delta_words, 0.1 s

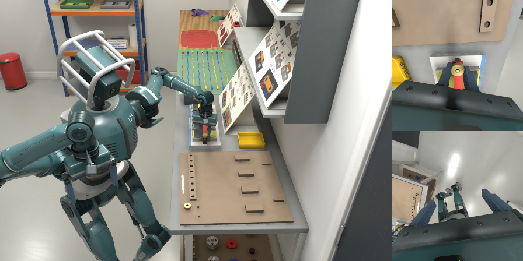R -277 691 724, 0 100 0, -80 0 -60, 110. L 54 1014 1453, 0 100 0, -97 0 23, 27. Base. Camera 1094, 1 56 83, 100 -1 0

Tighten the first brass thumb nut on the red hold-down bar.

R right 1 down 1 tipaway 0 L right 2 near 1 cw 27 close 27 B500500500
